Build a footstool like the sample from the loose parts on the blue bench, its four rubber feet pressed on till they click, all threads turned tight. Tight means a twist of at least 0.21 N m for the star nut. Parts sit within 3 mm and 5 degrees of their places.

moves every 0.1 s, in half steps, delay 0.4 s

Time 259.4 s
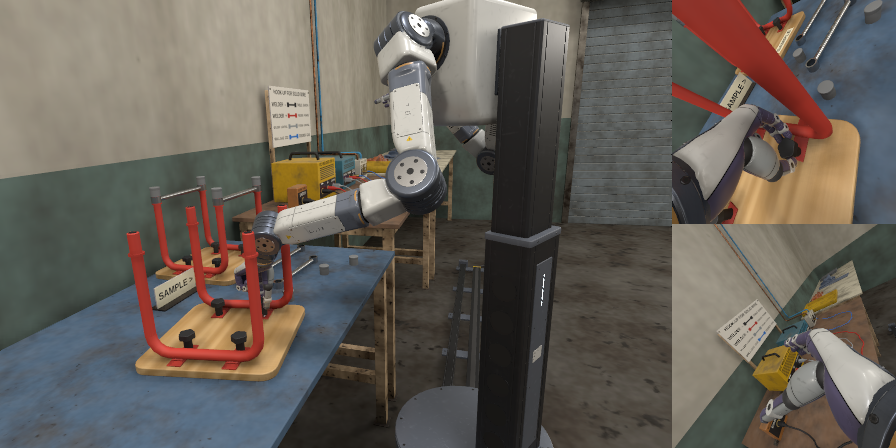C515 R542487659410525535533489594096t515488623i521606624m504606625r487607622l472604602e632539602 L450607480500600500556500417027t515474624i524432626m506431625r490460566l478461559e536532438

L500500498500618498500t501486496i499509497m500506498l501499498
L500500498500616498500t501484496i498510497m500507498r500500497l500499498
L500500498500618498500r500500497l500500498
L500500498500616498500l500500498
L500500498500616498500r500499497l500500498
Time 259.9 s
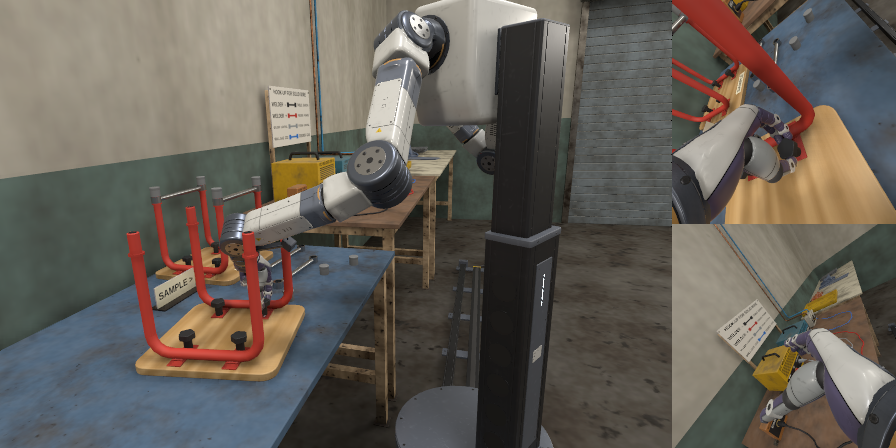C515 R542487659410525535533489594096t515488623i521606624m504606625r487607622l472604602e632539602 L450607480499600500489500401025t515474624i524434626m506433625r490460562l479460556e519528436

L500500498498616500500
L500498498498592500500
L500500498498550500500i499509498r499499499l500499499
L500500498500518498500t501492498i499505499m500504499r500499500
Lt501500500i499500500m500501500r500500501l500500501
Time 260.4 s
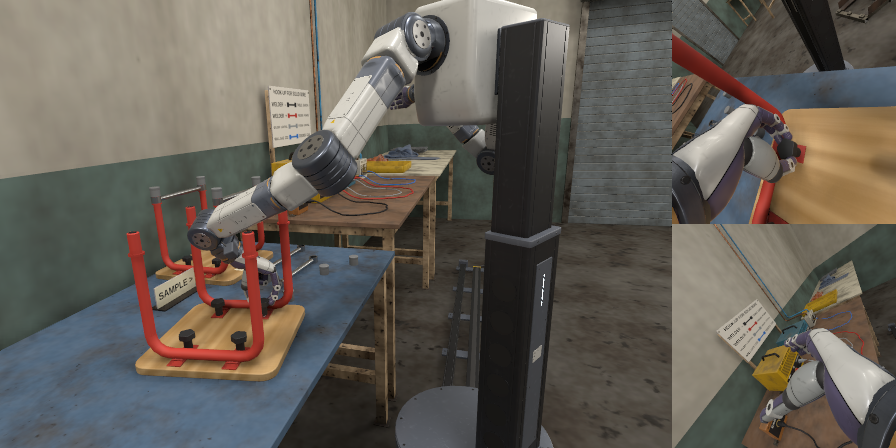C515 R542487659410525535533489594096t515488623i521606624m504606625r487607622l472604602e632539602 L450607480500600501409500458024t515473624i524435625m506433625r490460558l479460553e494522445

L500500498500502500500t500502500i500498500m500498500r500501501l500501501
L500500500500502500500t500504500i500496500m500496500r500501500
L500500500500482500500t501505500i500492500m500494500r500500502l500500501
L500502502500444500500t501505500i500494500m500495500r500500502l500500502
L502502500500412502500t501503500r500500506l501501505
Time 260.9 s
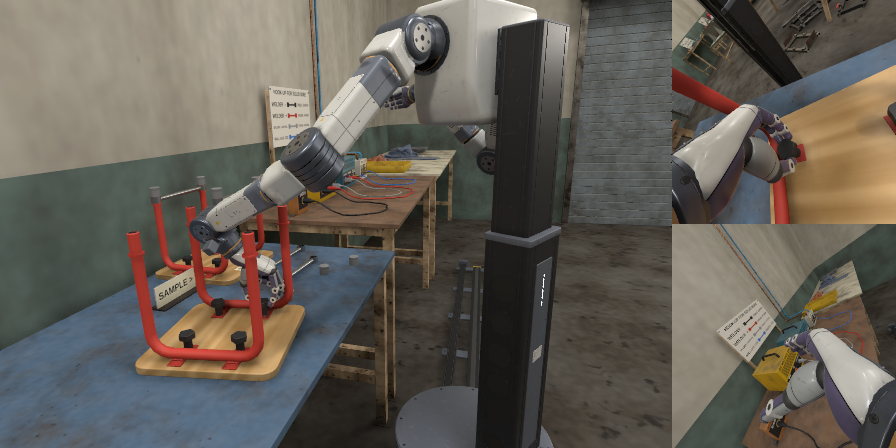C515 R543487659410525535533489594096t515488623i521606624m504606625r487607622l472604602e632539602 L450607480500600500400500491027t514475624i523433626m506432625r490459558l478459552e488521450

L502500502502402500500
L502498502500400500500r500501503l501501504
L500500502500400500500r500500502
L500500502500400502500r500500502l500500502
L500500500500400502500
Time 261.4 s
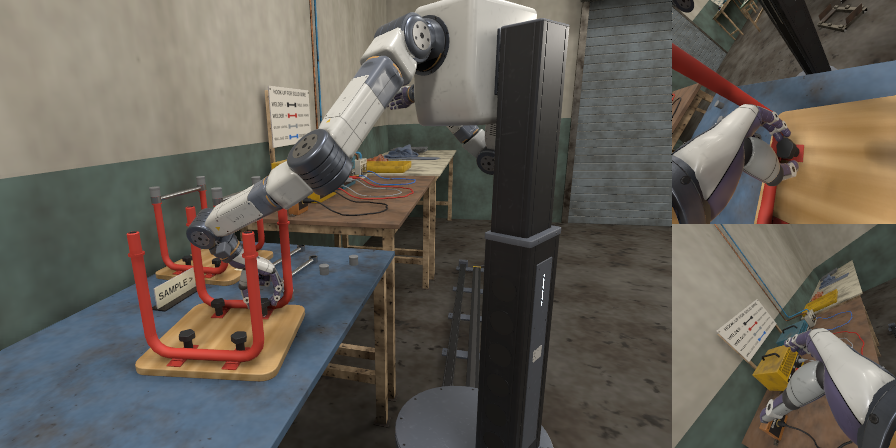C515 R542487659410525535533489594096t515488623i521606624m504606625r487607622l472604602e632539602 L450607480500600500417500444039t515480624i524427626m507426625r490460563l479461557e494522445

L500498500500400502500r500500502
L500500500502402502500
L500500500500402502500t500496501i500506500m500505500
L500500500500400502500e602526507
L500498502500420502500t500496500i500506500m500505500
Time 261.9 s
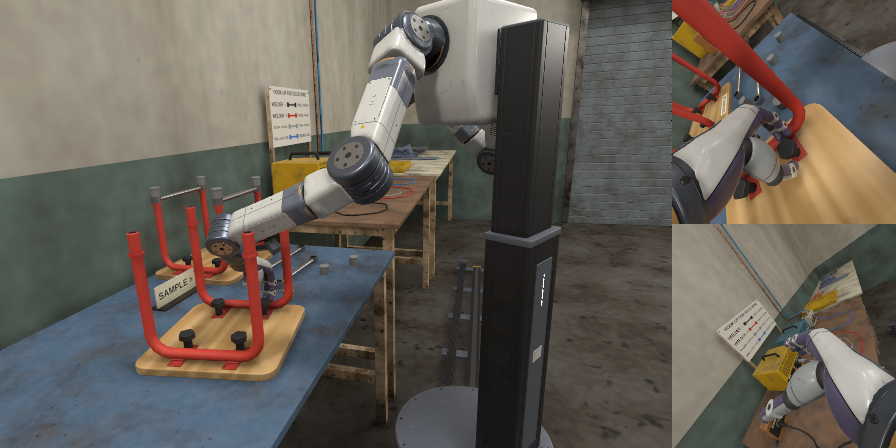C515 R542487659410525535533489594096t515488623i521606624m504606625r487607622l472604602e632539602 L450607480500600499480500402039t515481624i524427626m506426625r490460565l479461559e510525437

L500498502502454502500t500495500i500501500m500505500
L498500500500482502500t500494500m500505500
L498502500500492502500m500505500
L500502500500516500500t500497499i500504499m500502499
L502500500500556500500t500491497i499507498m500504498r500500498l500500498
